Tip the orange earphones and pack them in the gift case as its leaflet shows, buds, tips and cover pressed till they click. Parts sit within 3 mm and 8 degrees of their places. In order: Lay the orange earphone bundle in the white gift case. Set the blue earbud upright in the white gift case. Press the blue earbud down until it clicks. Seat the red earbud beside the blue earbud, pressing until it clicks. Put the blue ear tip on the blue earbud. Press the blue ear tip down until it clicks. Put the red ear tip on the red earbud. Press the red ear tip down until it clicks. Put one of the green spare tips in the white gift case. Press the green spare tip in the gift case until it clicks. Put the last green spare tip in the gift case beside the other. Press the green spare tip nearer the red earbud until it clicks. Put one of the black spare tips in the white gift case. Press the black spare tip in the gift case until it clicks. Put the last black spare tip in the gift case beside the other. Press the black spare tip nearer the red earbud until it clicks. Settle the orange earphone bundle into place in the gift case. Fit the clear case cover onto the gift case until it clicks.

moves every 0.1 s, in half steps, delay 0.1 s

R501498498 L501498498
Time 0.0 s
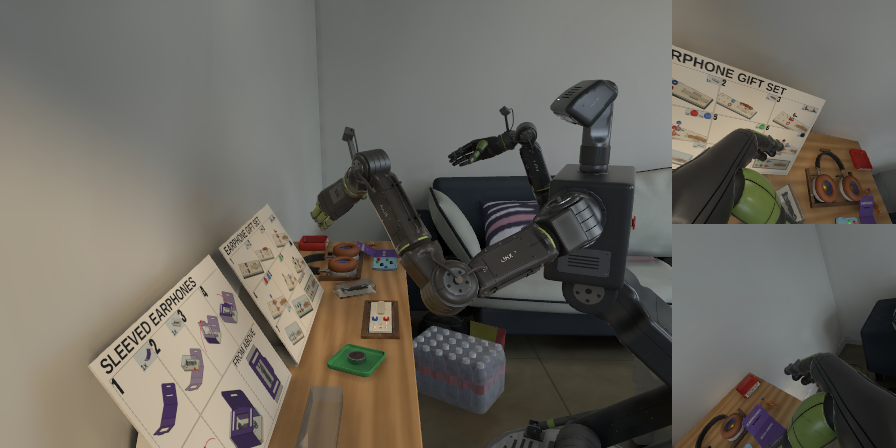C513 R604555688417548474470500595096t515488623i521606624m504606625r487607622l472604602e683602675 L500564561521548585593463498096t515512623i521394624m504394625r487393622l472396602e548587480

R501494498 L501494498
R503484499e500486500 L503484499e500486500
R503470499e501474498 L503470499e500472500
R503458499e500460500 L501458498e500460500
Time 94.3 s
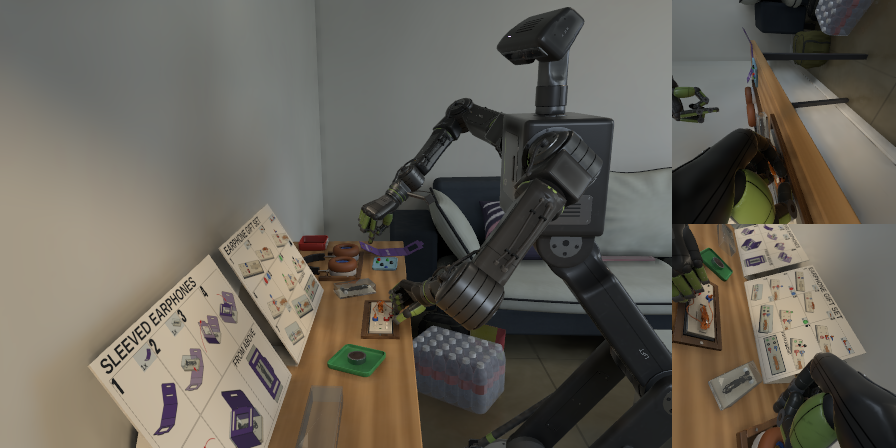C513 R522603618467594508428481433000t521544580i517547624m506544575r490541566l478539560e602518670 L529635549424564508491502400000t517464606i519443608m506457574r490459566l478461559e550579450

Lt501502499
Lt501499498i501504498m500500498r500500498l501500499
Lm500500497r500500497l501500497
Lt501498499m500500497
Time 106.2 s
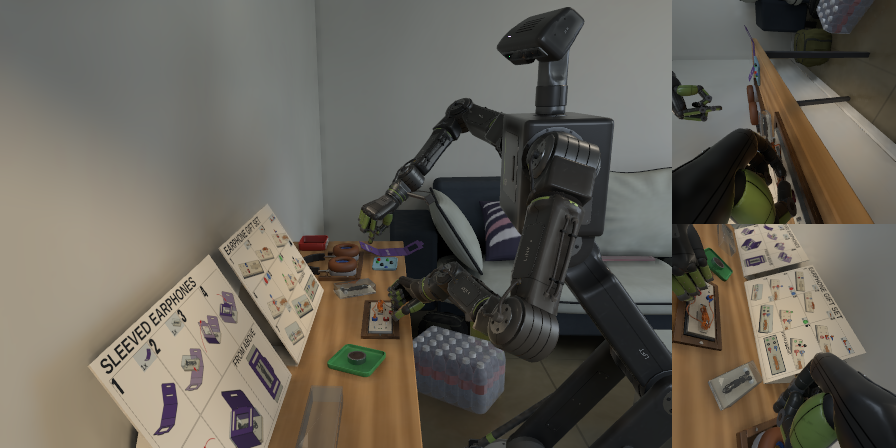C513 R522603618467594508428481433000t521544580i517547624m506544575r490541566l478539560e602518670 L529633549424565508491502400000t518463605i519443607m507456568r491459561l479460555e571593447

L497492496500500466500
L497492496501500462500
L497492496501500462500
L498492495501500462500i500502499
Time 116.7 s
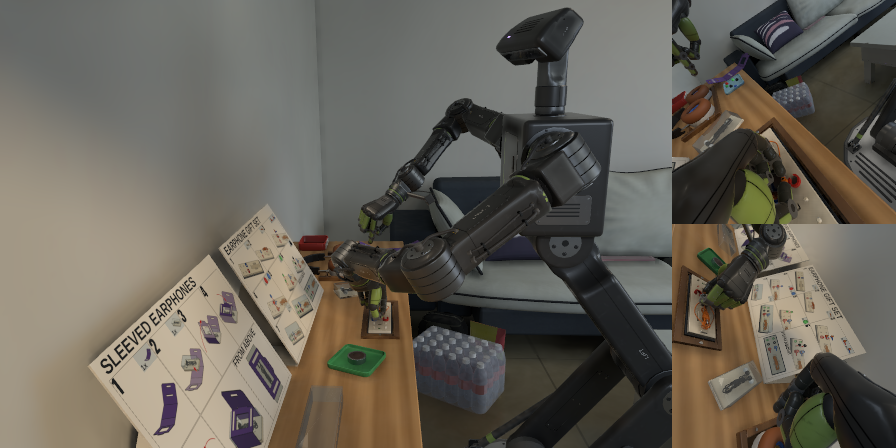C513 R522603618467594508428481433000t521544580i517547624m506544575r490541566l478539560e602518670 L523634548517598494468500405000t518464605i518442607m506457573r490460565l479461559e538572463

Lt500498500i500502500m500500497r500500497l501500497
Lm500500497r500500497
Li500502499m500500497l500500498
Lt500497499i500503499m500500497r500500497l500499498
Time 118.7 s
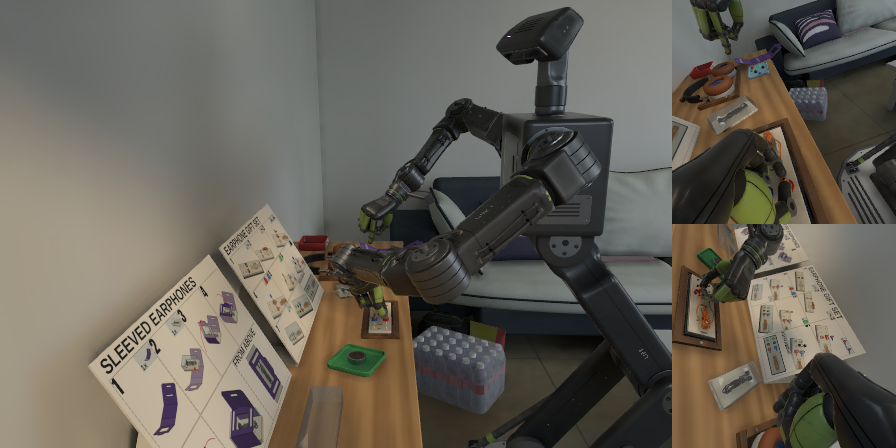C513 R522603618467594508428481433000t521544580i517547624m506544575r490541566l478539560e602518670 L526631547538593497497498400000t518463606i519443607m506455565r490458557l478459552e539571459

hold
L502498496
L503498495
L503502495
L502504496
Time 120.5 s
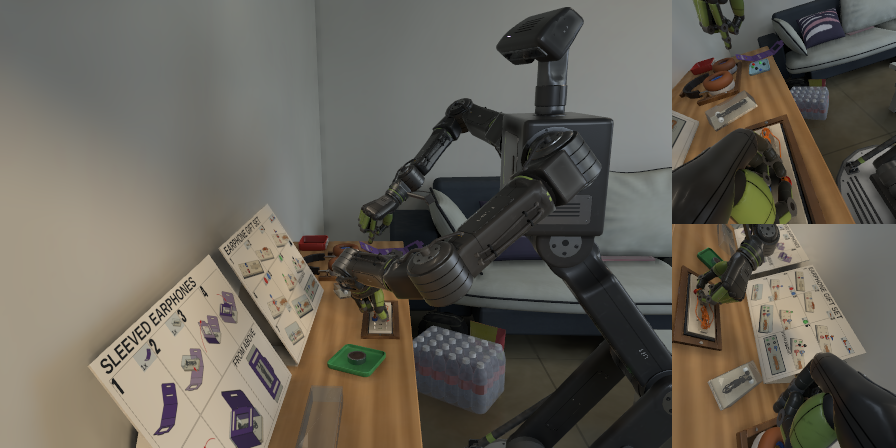C513 R522603618468594508428481433000t521544580i517547624m506544575r490541566l478539560e602518670 L526634546538593497497498400001t518464606i519442607m506455565r490458557l478459552e540572459

hold
hold
L501496498
L502484496
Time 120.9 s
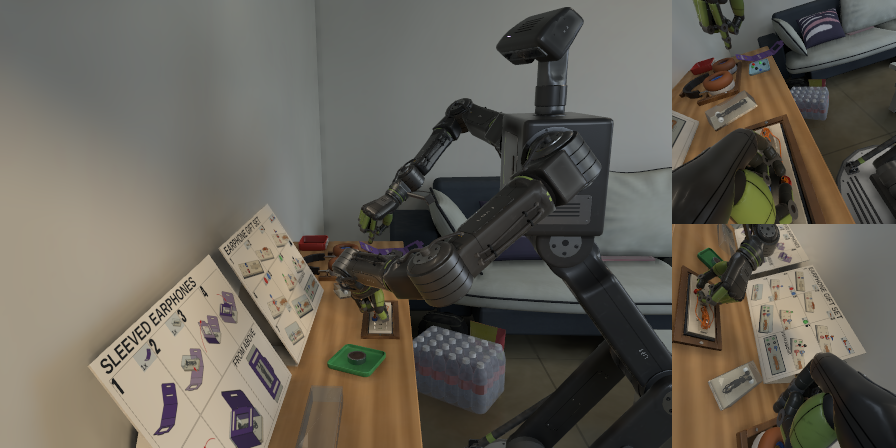C513 R522603618467594508428481433000t521544580i517547624m506544575r490541566l478539560e602518670 L526633546538593497497498400002t518466606i519440607m506455565r490458557l478459552e540572459

L502474496500500504500m500501503r500500502l500500502
L502478492502500517500m500501505r500500504
L503488486504500530500t500501500m500500506r500501503l501503503
L505492482503500536500i500499500m500500505r500500502l500501503
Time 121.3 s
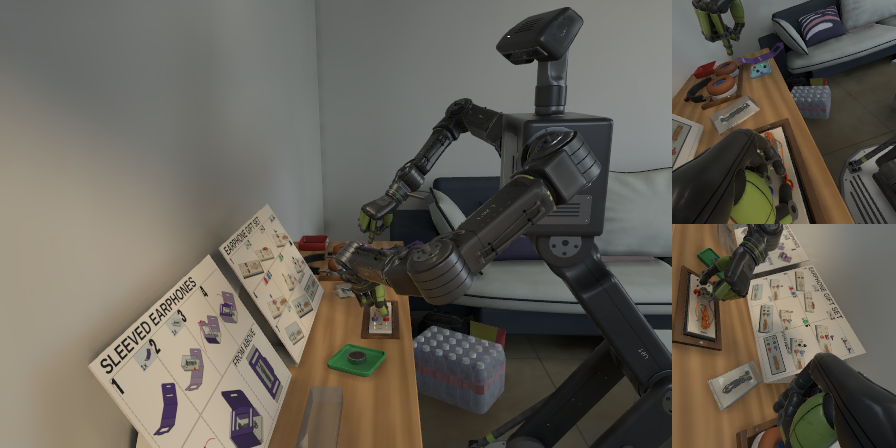C513 R522603618467594508428481433000t521544580i517547624m506544575r490541566l478539560e602518670 L526630545530596498497499400002t518466606i519440607m506457569r490458560l478459554e540570454

L504494484502502533500m500500504r500500502l500500503
L503496490502502522500r500500502l500500503
L502498496r500500502
Lm500500501r500500502
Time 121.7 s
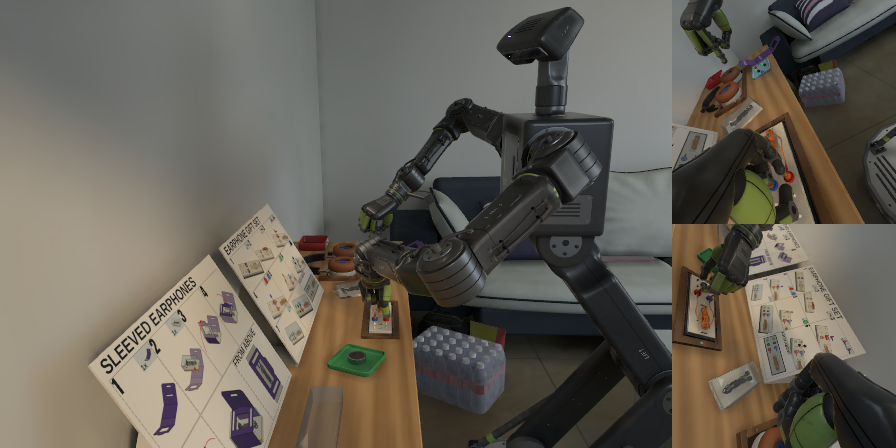C513 R522603618467594508428481433000t521544580i517547624m506544575r490541566l478539560e602518670 L526629543510599499497500400003t518466606i519439607m506457573r490459563l478460558e542568449

Lr500500502l501500501
hold
Lr500501501
Lr500501501
L502502496
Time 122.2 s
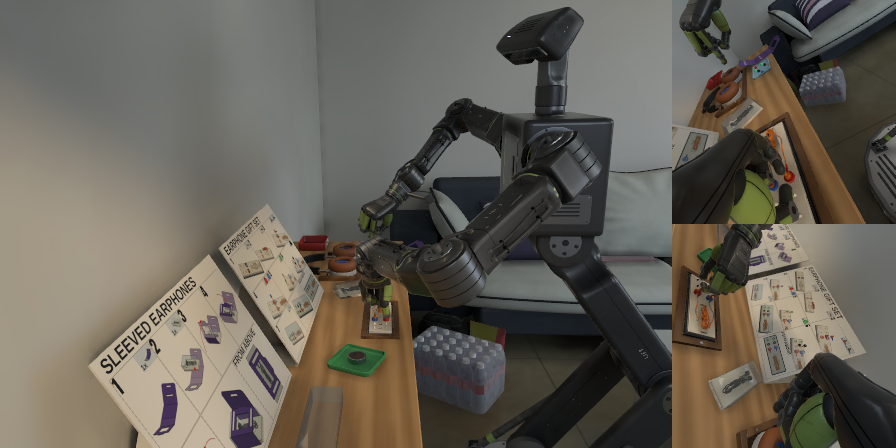C513 R522603618467594508428481433000t521544580i517547624m506544575r490541566l478539560e602518670 L526629543510599499497500400003t518466606i519439607m506457574r490460565l479461559e542568449

L502508496
L502510496
L501508498
L501506498
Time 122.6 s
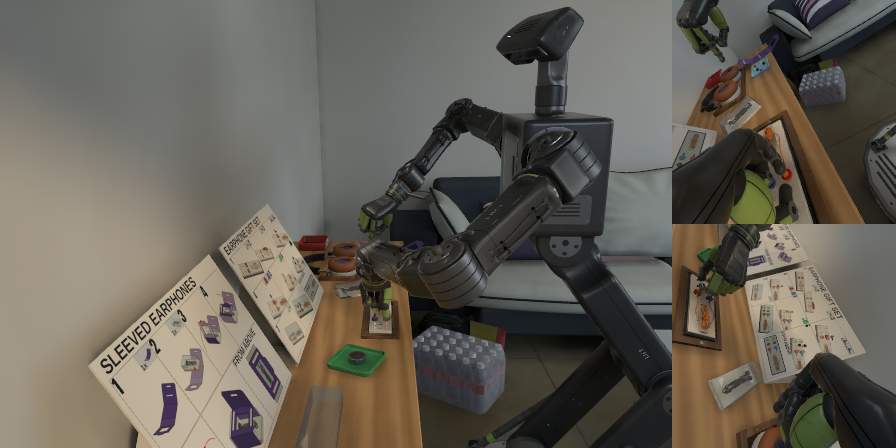C513 R522603618467594508428481433000t521544580i517547624m506544575r490541566l478539560e602518670 L526631543510599499497500400003t518466606i519440607m506457574r490460566l479460559e543569450

L502510496i499500501
L502512496
L500516496i499499503
hold
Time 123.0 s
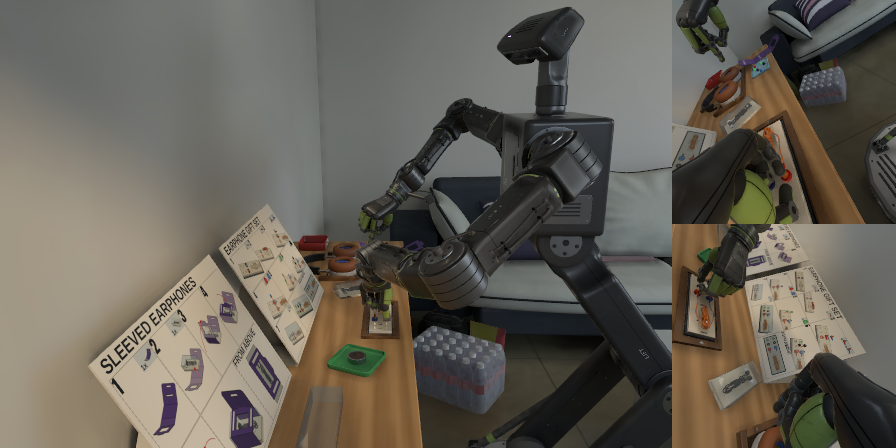C513 R523603618467594508428481433000t521544580i517547624m506544575r490541566l478539560e602518670 L526632543510599500497501400002t518466606i519442605m506457574r490460566l479460559e543570450

Li499497505
Li499496505
L502512492i498495505
Li498494506
hold
L501512494i498494506
L501504494i498493506
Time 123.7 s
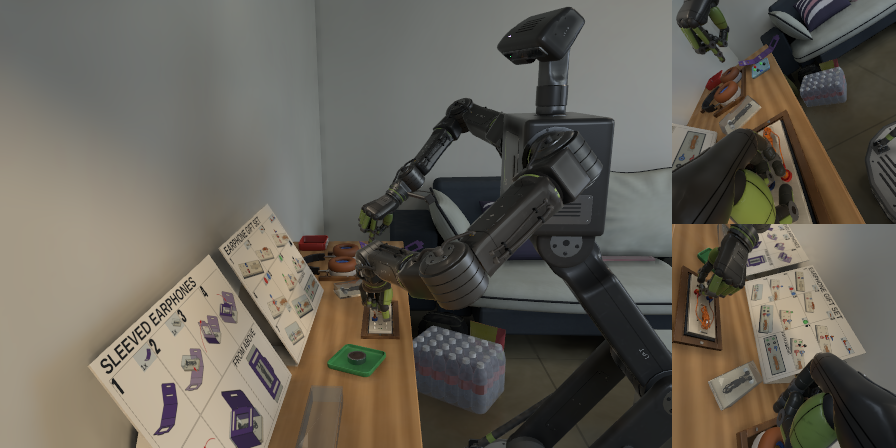C513 R523603618467594508428481433000t521544580i517547624m506544575r490541566l478539560e602518670 L526632543510599500497501400002t518467606i519442606m506457574r490460566l479460559e543570450

L501494494
L500484496i498493505
L501476498e493484496
L503480499i500500499
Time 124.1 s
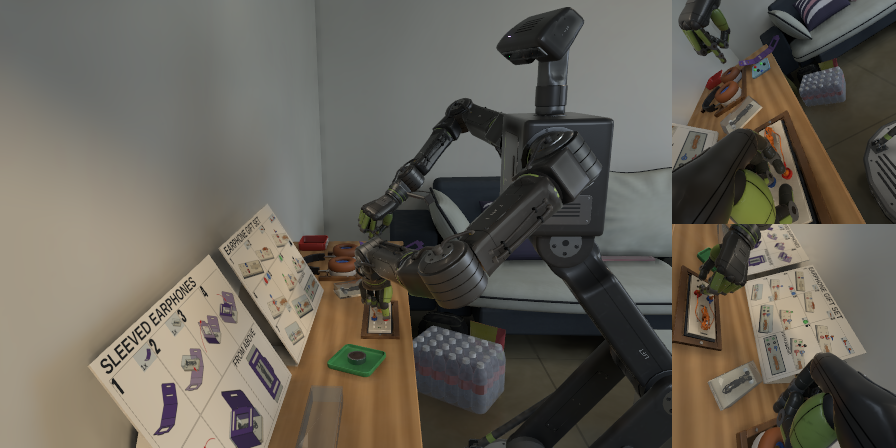C513 R522603618468594508428481433000t521544580i517547624m506544575r490541566l478539560e602518670 L525629543510599499497500400006t518467606i517435612m506457574r490460566l479460559e542568449

Li501504497
Li501504496
hold
hold
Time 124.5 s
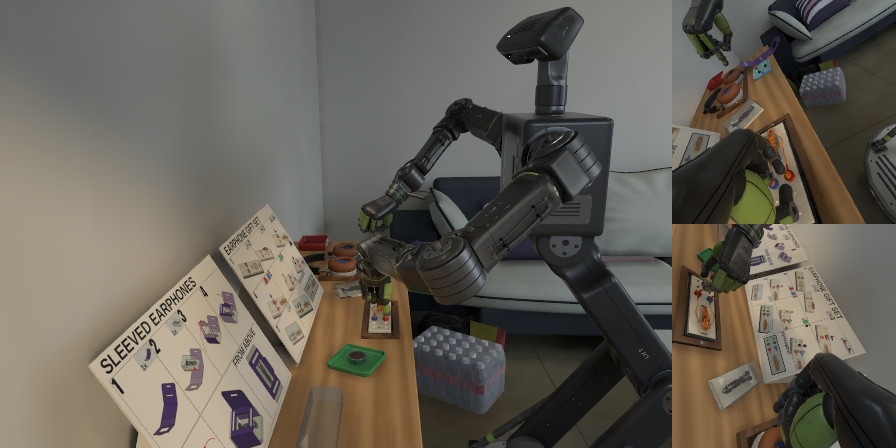C513 R522603618467594508428481433000t521544580i517547624m506544575r490541566l478539560e602518670 L526628543510599499497499400004t518467606i518439608m506457574r490460566l479460559e542567449

Li500501500
Li500501500
Rt500500508i499510503
Rt498492529i497528505
Rt496468542i498546502
Rt495451533i499544498l501500500
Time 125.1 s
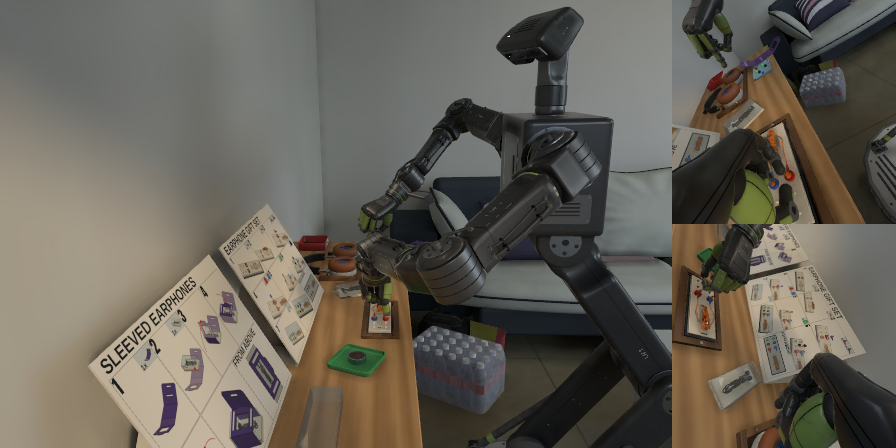C513 R522603618467594508428481433000t520541601i515566628m506544575r490541566l478539560e602518670 L526628543510599499497500400003t518467606i518439608m506457574r490460566l479460559e542567449

Rt496454513i500531495
Rt498475500
Rt499489497
hold
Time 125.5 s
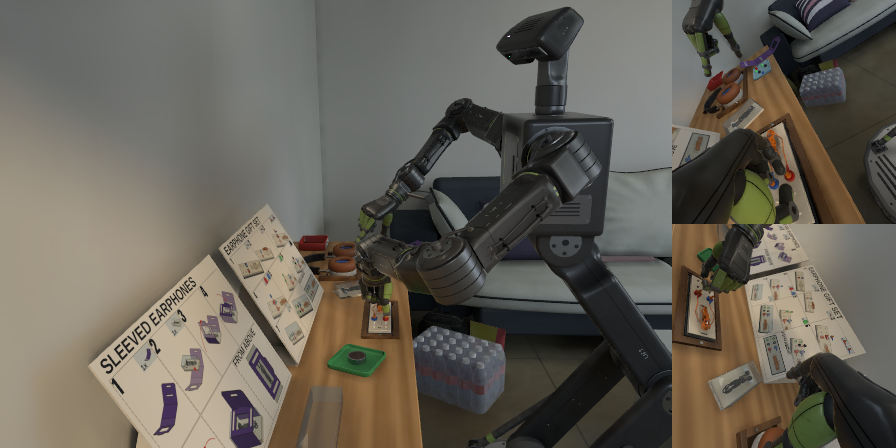C513 R522603618467594508428481433068t515491624i515604624m506544575r490541566l478539560e602518670 L526628543510599499497500400003t518467606i518439608m506457574r490460566l479460559e542567449

R504500502500502500500t500507501i500494502 L501496498t500502501i500498500
R511516522497514501500t500515500i500488501 L501488498
R520534543495528502500t500516497i500488501e541548513 L500478496501498503500
R525544555495536502500t500512493i500490496e539544512 L494470478505492512500t500501500
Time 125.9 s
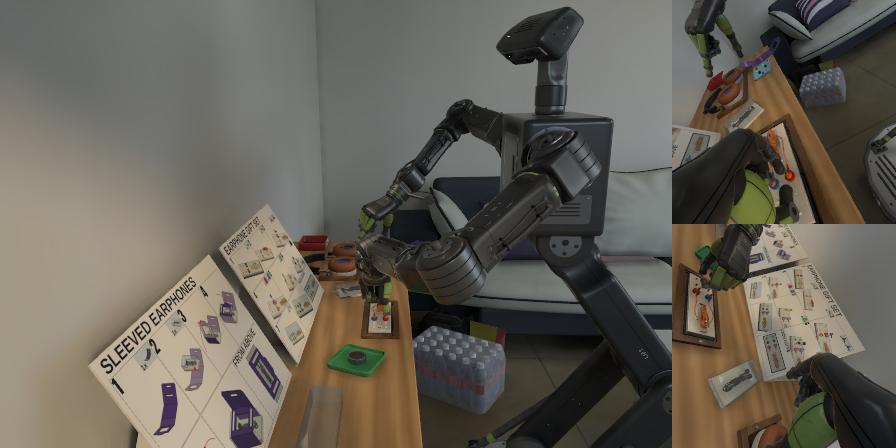C513 R524606621468594509424480439054t515500624i515595626m506544575r490541566l478539560e607523672 L525626542510599499497500400006t518468607i518437608m506457574r490460566l479460559e542566448

R526544553495536502500t500512485i500489488e522522505 L486468458511484522500
R521538548492534498500t501509486i501488483e512510502 L481468446512480527500
R519536545490532492500t501511490i501490487e500500500 L480470446512480527500
R517534544489530487500t502517496i502490494e494494499 L481468448511480526500
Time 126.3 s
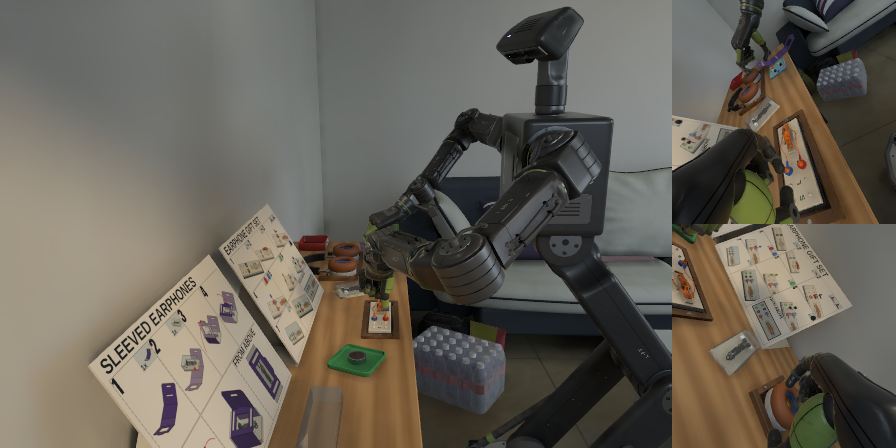C513 R529615633471595511410477462031t516515609i516579611m506544575r490541566l478539560e610526673 L522620534493600506508507401006t518469607i518437608m506457574r490460566l479460559e550562435

R515532543485528485500t501512499i501490499e488488498 L481468448511480526500
R515532543485528482500t501508500i501488500e488490498 L480474446510480524500
R515530543485528482500i501492500e480486496 L474474440509478521500
R516534538486526483500i501495500 L468480430506472515500
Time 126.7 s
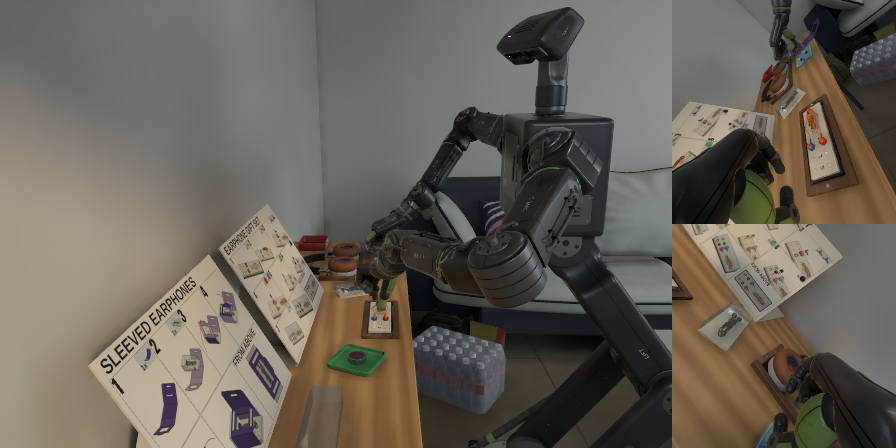C513 R533623642484599505402485484010t517529607i517566608m506544574r490541566l478539560e608524672 L516614523474596511521517404006t518469607i518437608m506457574r490460566l479460559e561558424

R512532532489522487500t500497499i501498499 L463484422503466506500
R509522516493512492500t500498498i501495498m500500498r500500498l501501498 L460486419504464500500
Rt500502500i500498500m500500499r500499500l501500500 L463488422503468499500
Rm500500501 L475492450500480500500
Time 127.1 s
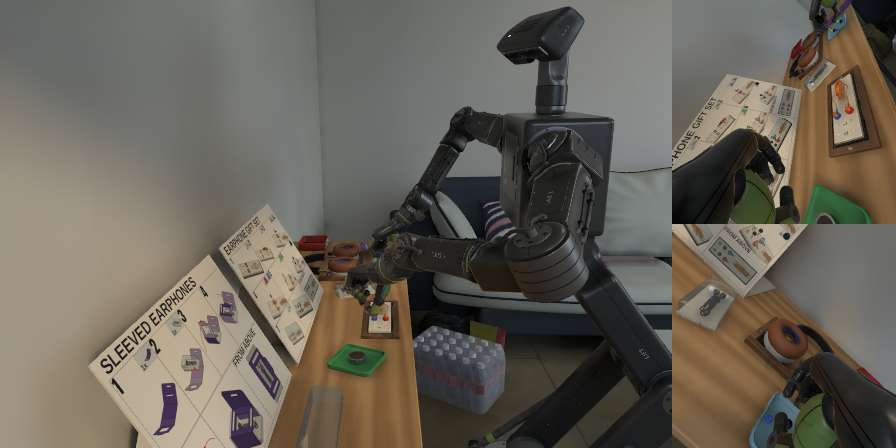C513 R535629647493600499400493498009t517528606i519561607m506544573r490541565l479539559e606525672 L507610506468594507543522413006t518469607i518437608m506457574r490460566l479460559e570552417

Rt500504501m500500501r500500501l500500501 L492496482
R502498501t500501499i500498499l500500499
Rt500501500i499500500l500501500 L502500501500500500500
hold
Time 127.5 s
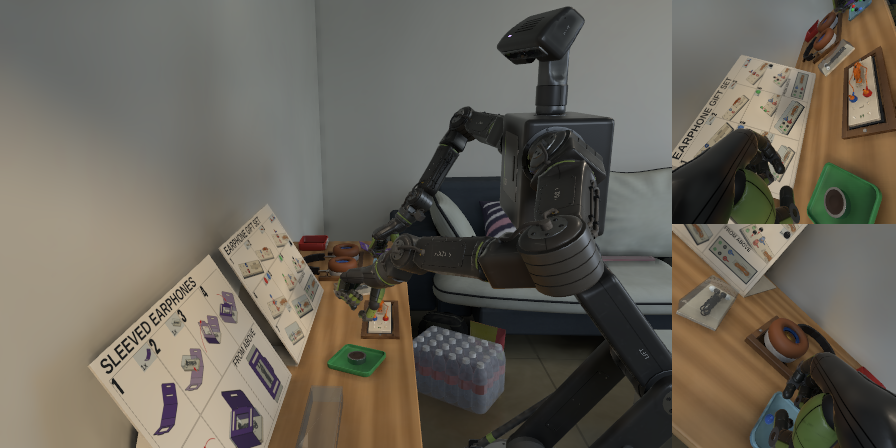C513 R535629648493600500400493498005t517532606i518560607m506543574r490540566l479539559e606525672 L505610502467594505548521415006t518469607i518437608m506457574r490460566l479460559e570551416

Ri500501500 L503498499
R503506499501502498500e474488493
R506520501l500499500e439474482
R508522502e415466472
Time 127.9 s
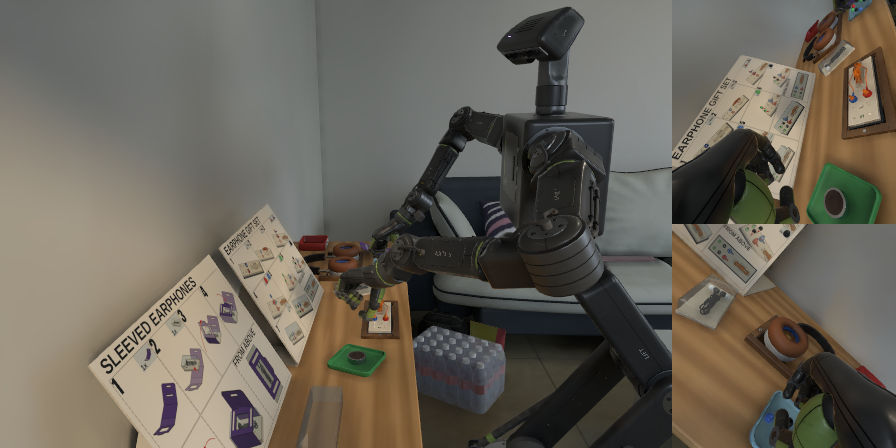C513 R535630648493600500400493498005t517533607i518561607m506543574r490540566l479540560e600522670 L505610502467594505549521415006t518469607i518437608m506457574r490460566l479460559e571552416

R504512500e429470472
R503504499e460484482
R504500500500500500500e486494492
Re496498498
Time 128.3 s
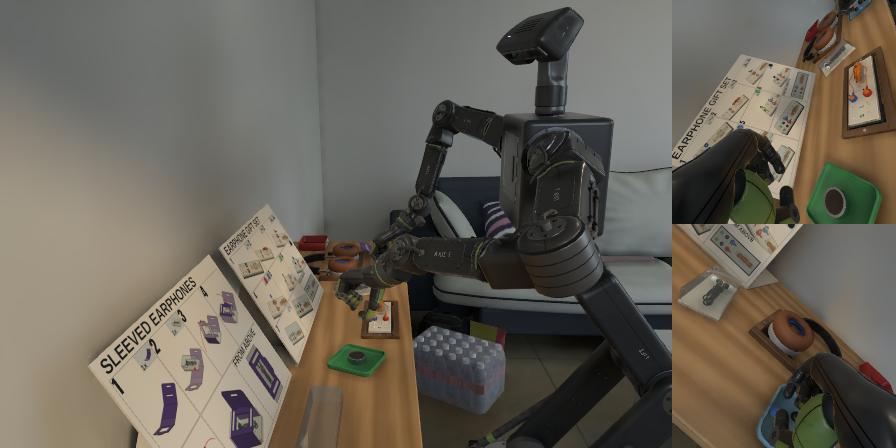C513 R536633648493600500400493498005t517533607i518561607m506543574r490540566l478539560e590518666 L505610502467594505549521415006t518469607i518437608m506457574r490460566l479460559e571551416

hold
hold
hold
R501476498
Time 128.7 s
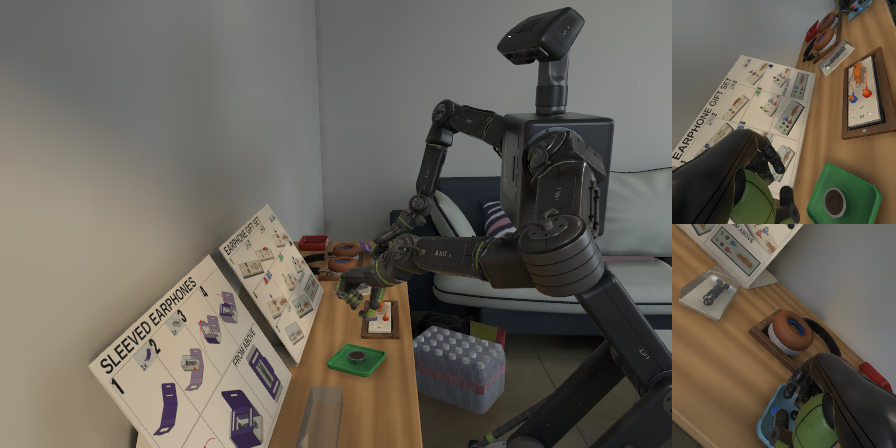C513 R536633648493600500400493498005t517533607i518561607m506543574r490540566l478539560e590518666 L505610502467594505549521415006t518469607i518437608m506457574r490460566l479460559e571551416

R503452499
R503440499
R503446499e512452491
R502466501
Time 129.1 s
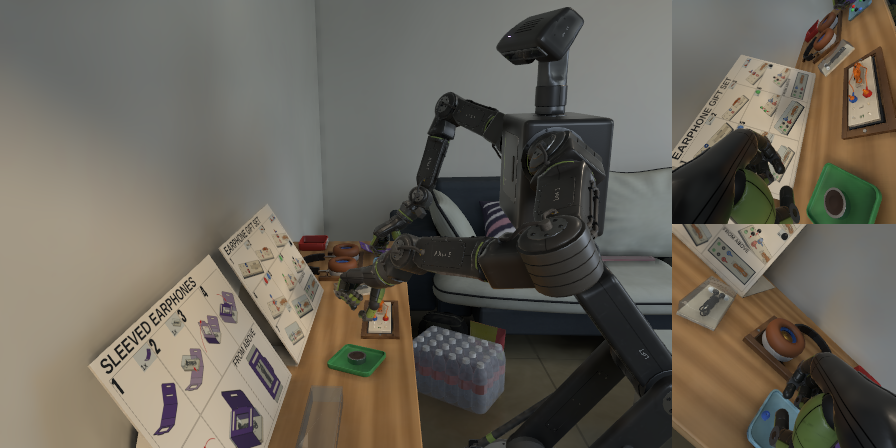C513 R536623648493600500400493498005t517533607i518561607m506543574r490540566l478539560e594509665 L505610502467594505548522415006t518469607i518437608m506457574r490460566l479460559e571551416

hold
hold
hold
R501498498
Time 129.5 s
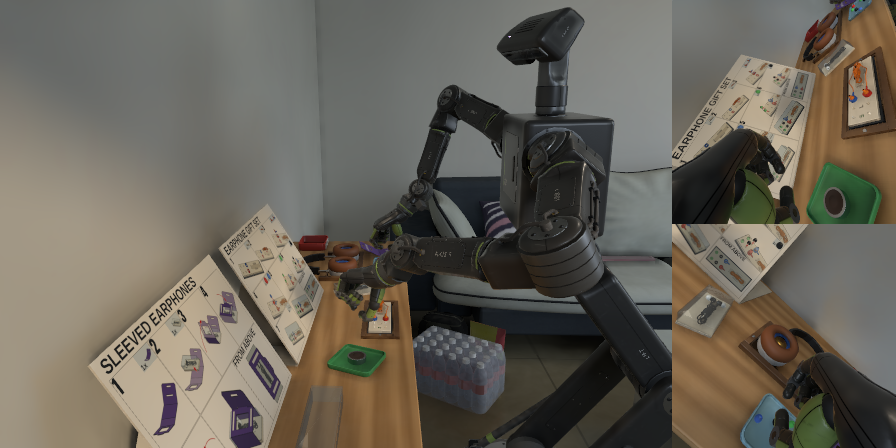C513 R536621648493600500400493498005t517533607i518561607m506543574r490540566l478539560e594507665 L505610502467594505549521415006t518469607i518437608m506457574r490460566l479460559e571551416

hold
hold
R501496503
R500494512501504503500e512504507
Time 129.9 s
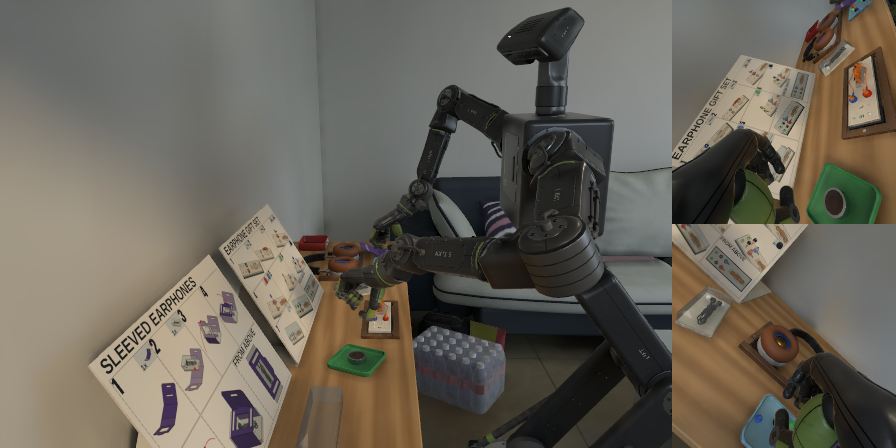C513 R536621648493600500400493498005t517533607i518561607m506543574r490540566l478539560e594507665 L505610502467594505549521415006t518469607i518437608m506457574r490460566l479460559e571551416

R499494518504506505500e524508511
R498492524506508506500e529514514
R500492530505510507500e539516517
R501490535505510507500e545520518
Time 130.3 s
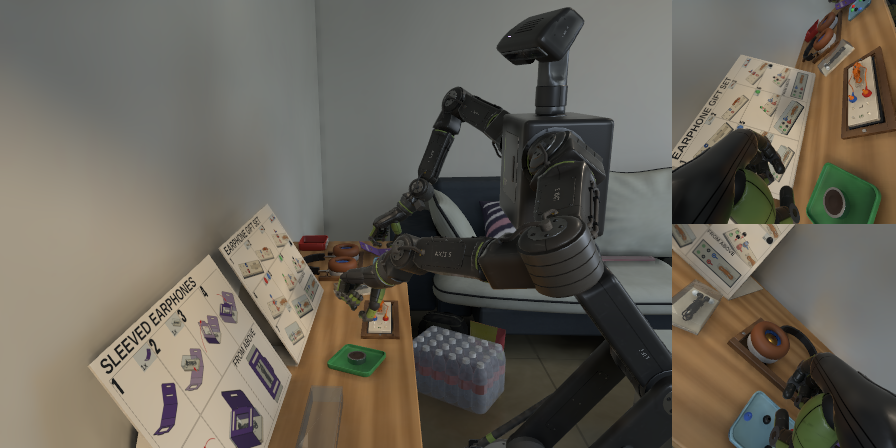C513 R535620653489599504401489503005t517533607i518561607m506543574r490540566l478539560e600510668 L505610502467594505548522415006t518469607i518437608m506457574r490460566l479460559e571551416

R505494537504512505500e554528518
R507496538504514505500e558536518
R510500535504514505500e566544518
R511502534503514504500e563550514
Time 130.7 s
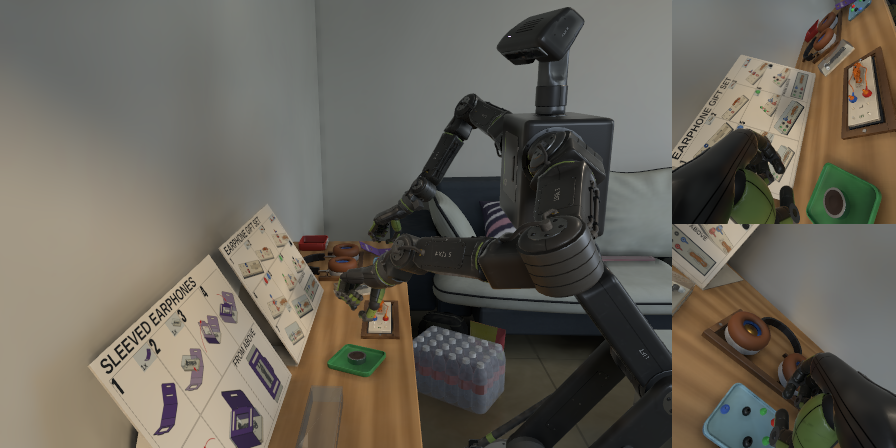C513 R537619662487599508402486513005t517533607i518561607m506543574r490540566l478539560e613517672 L505610502467594505548522415006t518469607i518437608m506457574r490460566l479460559e570551416

R514506528501514503500e563556510
R514510519497512501500e563564505
R515516510496510500500e566574500
R511516501493508501500e560580494
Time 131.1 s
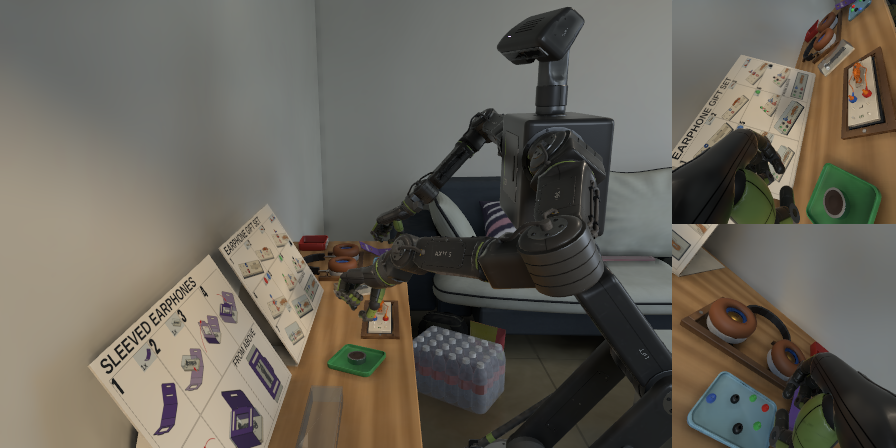C513 R539622666487599507404486522005t517533607i518561607m506543574r490540566l478539560e627531673 L505610502467594505549521415006t518469607i518437608m506457574r490460566l479460559e570551416

R507516492493504501500e554580489
R500512484496500500500e544584483
R495508479497498501500e538586477
R493504476498496499500e529586472
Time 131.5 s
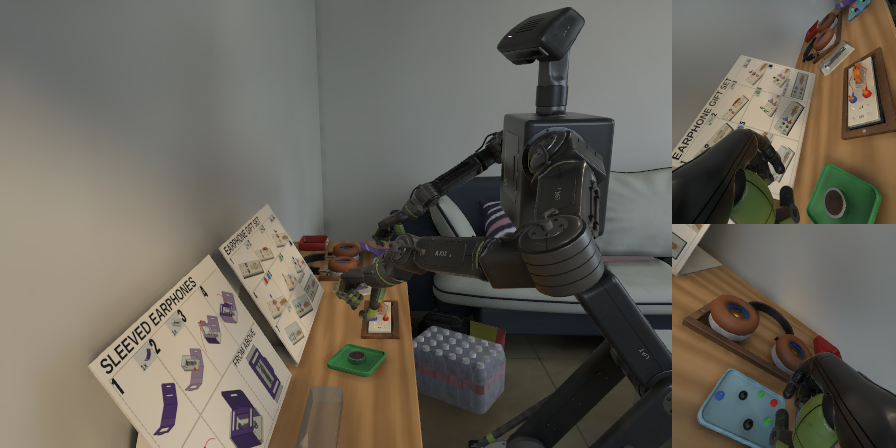C513 R540626663487599502404487524005t517533607i518561607m506543574r490540566l478539560e637548670 L505610502467594505548521415006t518469607i518437608m506457574r490460566l479460559e570551416

R493500476500492496500e524582470
R492496473502488496500e514578467
R493492471502486496500e509572466
R493490471503484495500e502564467
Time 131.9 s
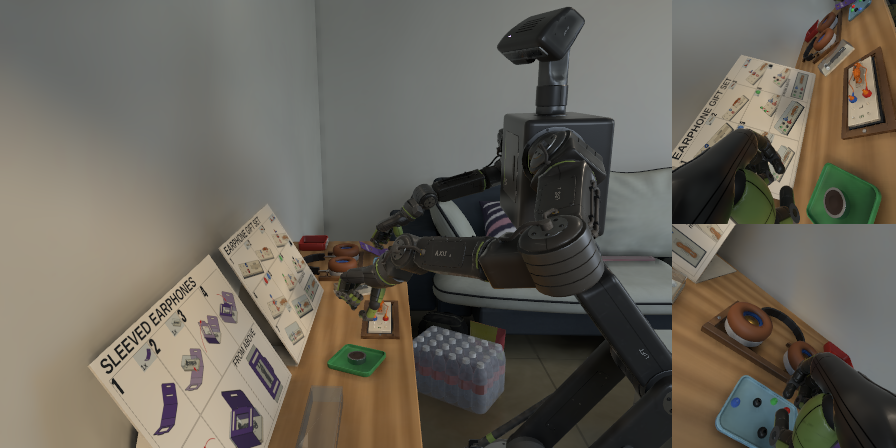C513 R538625657490600501402490517005t517533607i518561607m506543574r490540566l478539560e641565663 L505610502467594505549521415006t518469607i518437608m506457574r490460566l479460559e570551416

R495490472502482496500e497556469
R497490473499482497500e496548470
R498492474499484497500e496542475
R498490478501488498500e494532478
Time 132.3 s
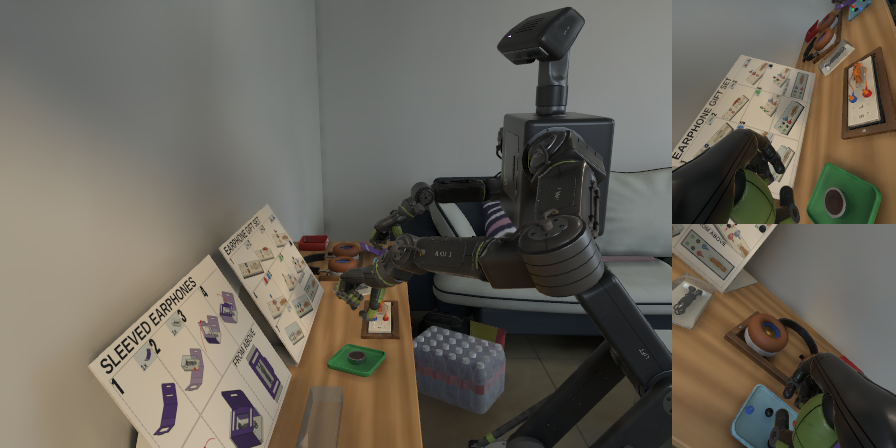C513 R537624651493600500400493504005t517533607i518561607m506543574r490540566l478539560e640576657 L505610502467594505549521415006t518469607i518437608m506457574r490460566l479460559e570551416

R500492484501490498500e495524484
R499492490500492500500e497514489
hold
R501498498
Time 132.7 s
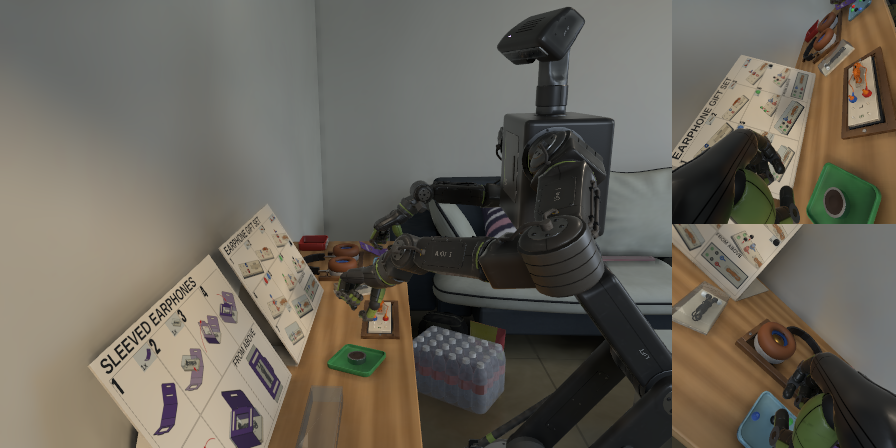C513 R537622648493600500400493498005t517533607i518561607m506543574r490540566l478539560e639580654 L505610502467594505549521415006t518469607i518437608m506457574r490460566l479460559e570551416

hold
hold
R500526496
R501554494
R502562492
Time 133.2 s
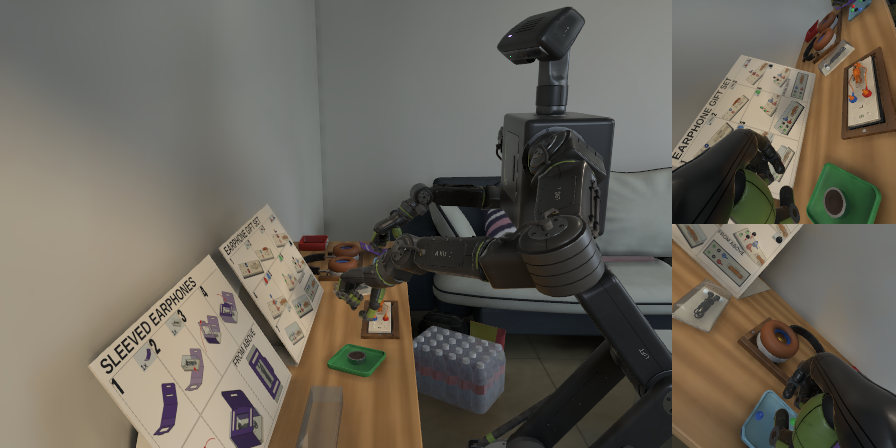C513 R537628647493600500400493498005t517533607i518561607m506543574r490540566l478539560e639582652 L505610502467594505549521415006t518469607i518437608m506457574r490460566l479460559e570551416

R501556494
R500542496
R500526500
R500512500
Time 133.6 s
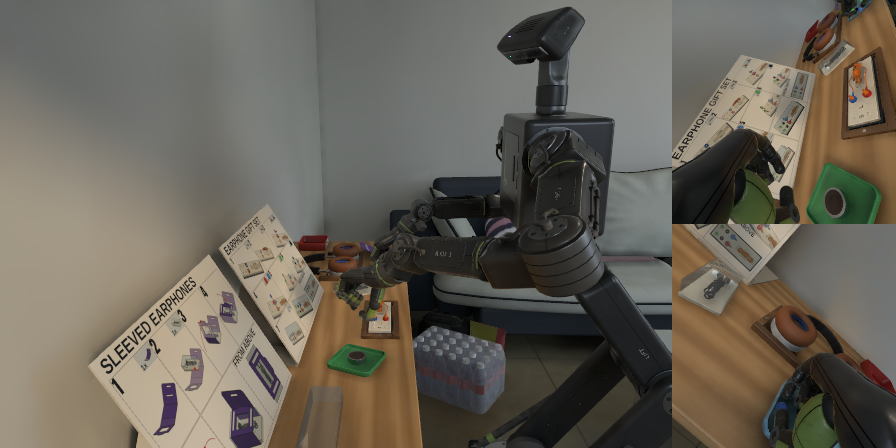C513 R536637647493600500400493498005t517532607i518561607m506543574r490540566l478539560e639585649 L505610502467594505548522415006t518469607i518437608m506457574r490460566l479460559e570551416

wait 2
R502508501500500500500
hold
R503504499t501501500
R503500499
R502500501
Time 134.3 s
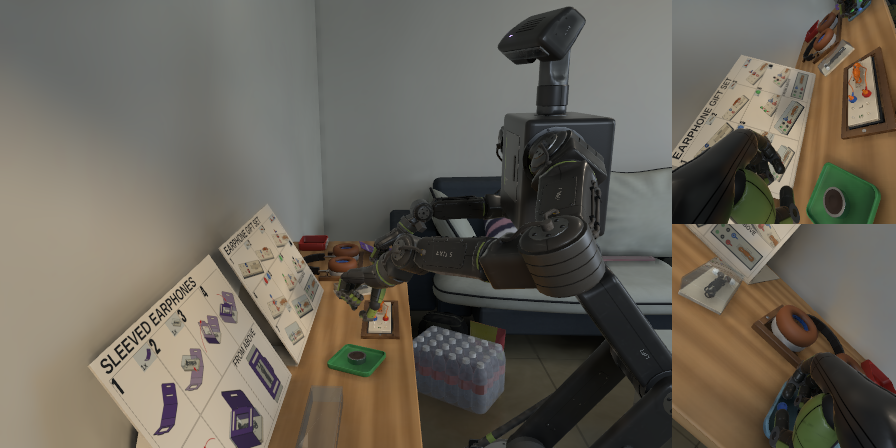C513 R537637646493600500400493498005t517533606i518561607m506543574r490540566l478539560e639585649 L505610502467594505548522415006t518469607i518437608m506457574r490460566l479460559e570551416

hold
hold
hold
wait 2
Rt500505500i500496501
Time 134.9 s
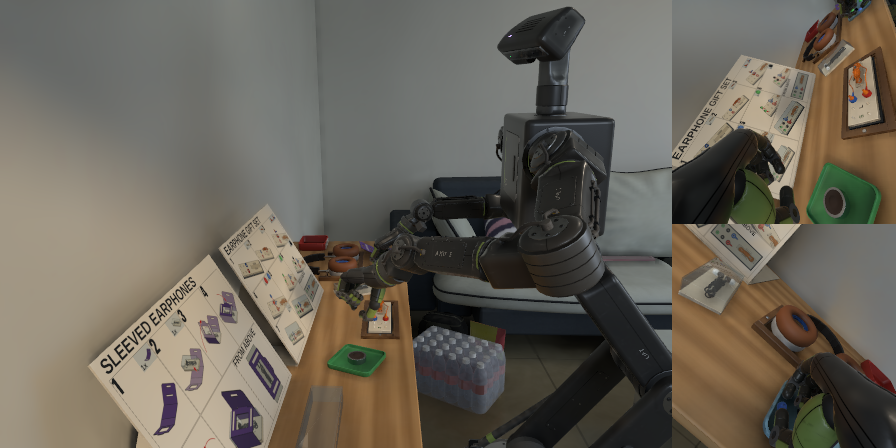C513 R537637647493600500400493498004t518533606i518561607m506543574r490540566l478539560e639585649 L505610502467594505548522415006t518469607i518437608m506457574r490460566l479460559e570551416

hold
Rt500504500i501495500
Ri501494500
Rt500499499i500497498
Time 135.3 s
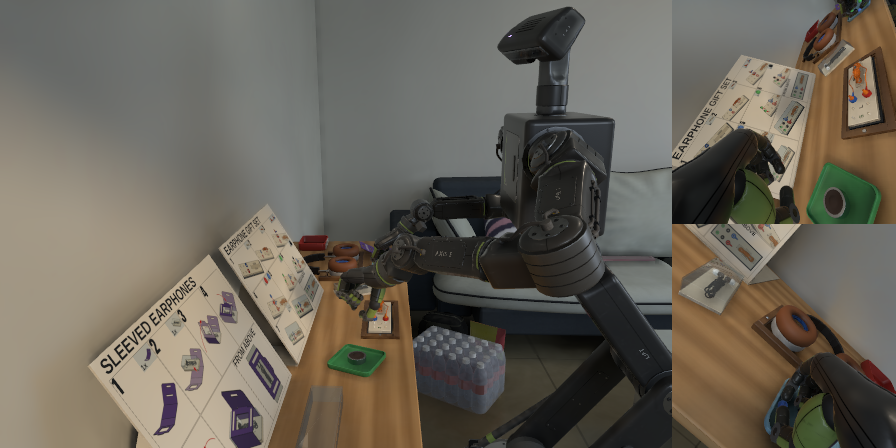C513 R537637647493600500400493498000t518536607i519557609m506543574r490540566l478539560e639585649 L505610502467594505549522415006t518469607i518437608m506457574r490460566l479460559e570551416

Ri500498498m500500497r500500498l501501498
Rt500500498r500500497l501500497
Rt500502499i500497499m500500497r500500497l501500497
Rm500500497r500500497l500500498
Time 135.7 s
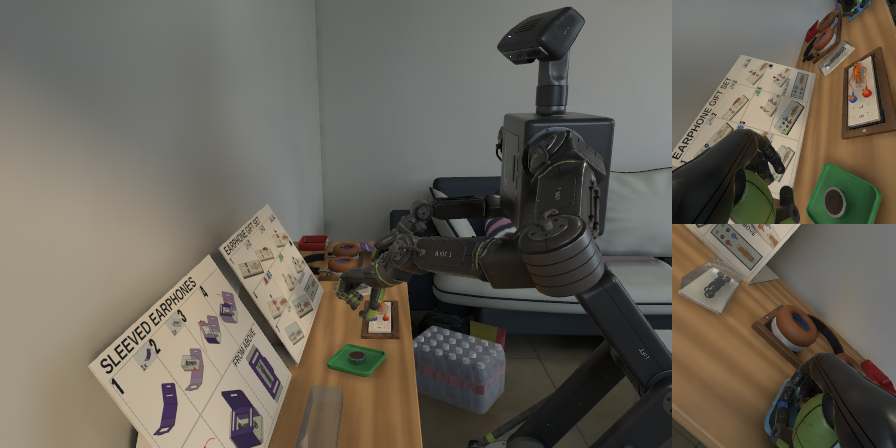C513 R537637647493600500400493498000t517535606i519556608m506543571r490540563l479539557e639585649 L505610502467594505549522415006t518469607i518437608m506457574r490460566l479460559e570551416

hold
hold
R500486500m500500499r500501499l500501499
R499472493501500503500
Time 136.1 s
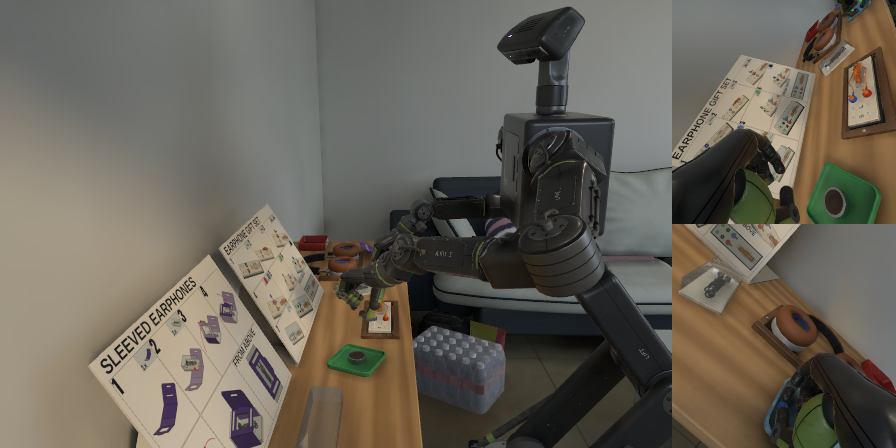C513 R537637647493600500400493498000t517535606i519556608m506544569r490540561l479540556e639585649 L505610502467594505549522415006t518469607i518437608m506457574r490460566l479460559e570551416

R495462459503498511500
R491460422506496517500
R487458404509494521500
R486458401510496524500
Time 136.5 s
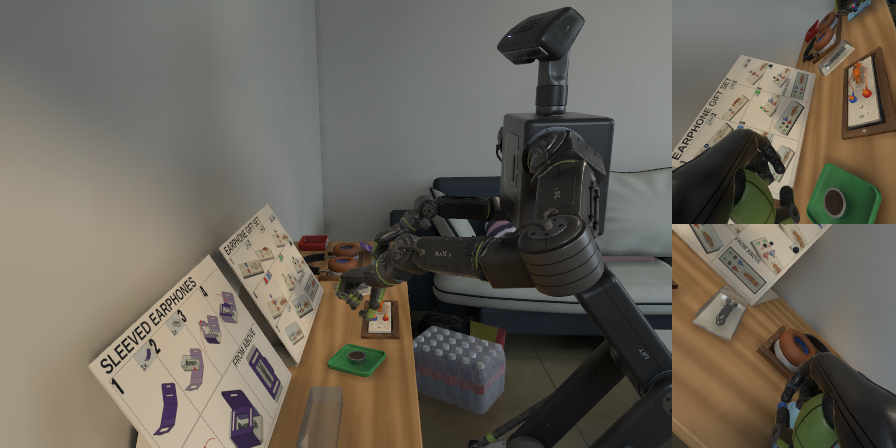C513 R534628633482598504402483495000t517535606i519556608m506544568r490541561l478540555e641590643 L505610502467594505549521415006t518469607i518437608m506457574r490460566l479460559e570551416

R486464401508496523500
R485470403506494519500
R481480401499494513500
R481490401493494505500
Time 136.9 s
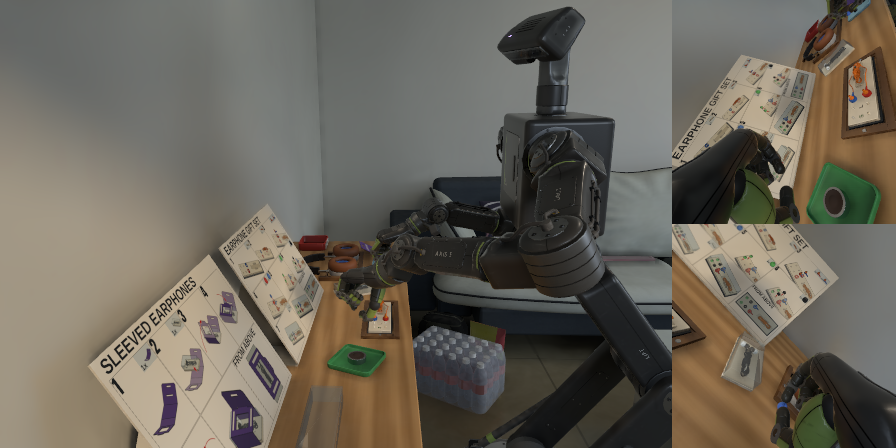C513 R530622612469595507405469491000t517535606i519556608m506544568r490541561l478540555e640600629 L505610502467594505549522415006t518469607i518437608m506457574r490460566l479460559e570551416

R480496400490492501500
R480500400491492500500
R481502401491494500500
R481502401491494500500
